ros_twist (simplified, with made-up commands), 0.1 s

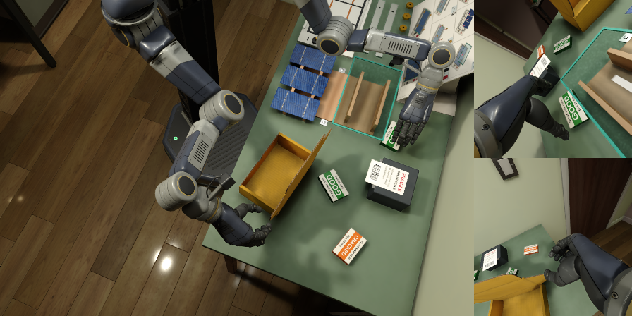R 614 -197 1057, 1 71 -70, 98 -15 -14, 28, tips 15 25 124, 21 68 126, 4 68 125, -12 69 122, -28 71 109. L 584 369 887, 17 7 -98, -43 90 -1, 96, tips 15 12 123, 21 -106 124, 4 -106 125, -13 -107 122, -28 -104 102. Base. Camera 763 -357 1967, -32 20 -93, 54 84 -1

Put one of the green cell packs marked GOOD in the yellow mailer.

right_twist: {linear: {x: 0.000, y: 0.000, z: 0.000}, angular: {x: 0.00, y: 0.00, z: 0.00}}
right_gripper: {position: 0.028}
right_thumb: {thumb_x: 0.000, thumb_y: 0.000, thumb_z: 0.000}
right_index: {index_x: 0.000, index_y: 0.000, index_z: 0.000}
right_middle: {middle_x: 0.000, middle_y: 0.000, middle_z: 0.000}
right_ring: {ring_x: 0.000, ring_y: 0.000, ring_z: 0.000}
right_little: {little_x: 0.000, little_y: 0.000, little_z: 0.000}
left_twist: {linear: {x: 0.018, y: 0.004, z: -0.105}, angular: {x: 0.07, y: -0.04, z: 0.00}}
left_gripper: {position: 0.096}
left_thumb: {thumb_x: 0.000, thumb_y: 0.000, thumb_z: 0.000}
left_index: {index_x: 0.000, index_y: 0.000, index_z: 0.000}
left_middle: {middle_x: 0.000, middle_y: 0.000, middle_z: 0.000}
left_ring: {ring_x: 0.000, ring_y: 0.000, ring_z: 0.000}
left_little: {little_x: 0.000, little_y: 0.000, little_z: 0.000}
cmd_vel: {linear: {x: 0.000, y: 0.000}, angular: {z: 0.00}}
